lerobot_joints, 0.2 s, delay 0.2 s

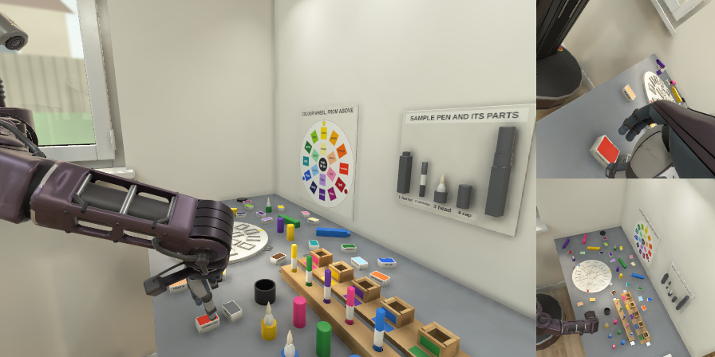R joints 87 92 -110 73 137 -73 -121, 334 -493 44, 19 -2 -98, 11 99 0, 36, tips 12 15 104, 20 64 105, 5 64 105, -8 34 55, -18 33 50. Torso joints 615. Base. Camera 168 -892 349, 60 78 -19, 79 -61 -1
{"j1.pos": 87.1, "j2.pos": 92.1, "j3.pos": -109.8, "j4.pos": 72.8, "j5.pos": 137.4, "j6.pos": -73.3, "j7.pos": -121.5, "grip.pos": 45, "thumb_x.pos": 12.3, "thumb_y.pos": 14.8, "thumb_z.pos": 104.4, "index_x.pos": 19.8, "index_y.pos": 63.6, "index_z.pos": 105.3, "middle_x.pos": 5.2, "middle_y.pos": 63.8, "middle_z.pos": 105.0, "ring_x.pos": -8.5, "ring_y.pos": 33.8, "ring_z.pos": 55.4, "little_x.pos": -18.2, "little_y.pos": 33.0, "little_z.pos": 50.0, "t1.pos": 614.9, "forward.pos": 0.0, "left.pos": 0.0, "turn_left.pos": 0.0}

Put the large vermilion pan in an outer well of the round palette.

{"j1.pos": 83.6, "j2.pos": 89.8, "j3.pos": -112.9, "j4.pos": 70.6, "j5.pos": 141.8, "j6.pos": -69.4, "j7.pos": -126.9, "grip.pos": 32, "thumb_x.pos": 12.3, "thumb_y.pos": 20.8, "thumb_z.pos": 104.4, "index_x.pos": 19.8, "index_y.pos": 58.6, "index_z.pos": 105.3, "middle_x.pos": 5.2, "middle_y.pos": 58.8, "middle_z.pos": 105.0, "ring_x.pos": -8.5, "ring_y.pos": 33.8, "ring_z.pos": 55.7, "little_x.pos": -17.6, "little_y.pos": 32.5, "little_z.pos": 49.5, "t1.pos": 620.0, "forward.pos": 0.0, "left.pos": 0.0, "turn_left.pos": 0.0}
